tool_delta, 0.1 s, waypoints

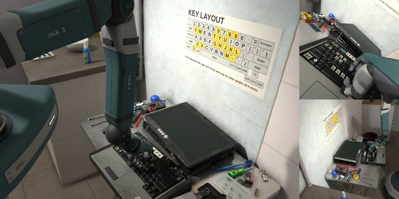R -37 660 654, -13 99 4, 79 7 61, 15, tips 17 26 106, 17 68 108, 7 43 74. Base. Camera 695, 0 51 86, 100 0 0

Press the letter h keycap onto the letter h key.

R501498504500500500499t500500501i500499500m500500500 B500500500
